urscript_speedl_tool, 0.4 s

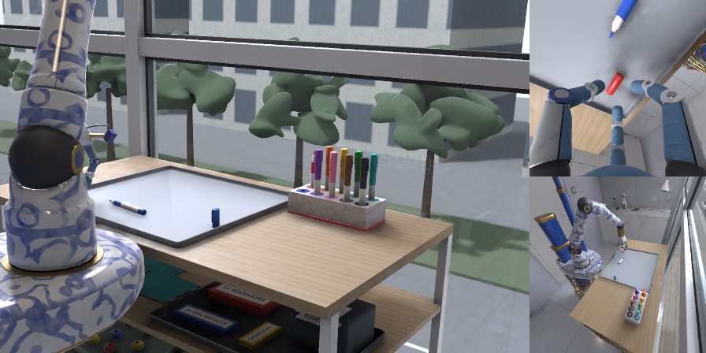R -423 393 1396, 1 100 1, -62 1 -79, 42, tips 0 -29 147, 25 15 146, -25 14 146. Base. Camera 1222, 1 25 97, 100 -2 0

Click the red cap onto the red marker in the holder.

speedl(in_tool([-0.001, -0.002, 0.031, -0.02, 0.00, 0.00]), a=5)
rq_move(195)
set_thumb([0.000, 0.015, -0.002])
set_index([-0.010, -0.005, 0.000])
set_middle([0.010, -0.005, 0.000])
set_base([0.000, 0.000, 0.000])
